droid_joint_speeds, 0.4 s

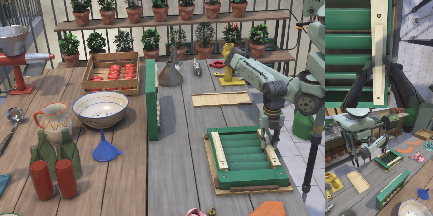R joints 40 107 -66 142 119 -91 16, 440 160 932, 0 0 -100, -100 1 0, 29. Torso joints 618. Base. Camera 866 1417 1848, 0 -87 -50, -100 3 -5

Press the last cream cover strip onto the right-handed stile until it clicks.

[0.01, 0.01, 0.06, -0.01, 0.04, -0.03, 0.00, 0.63, -0.001, 0.000, 0.000, 0.000]
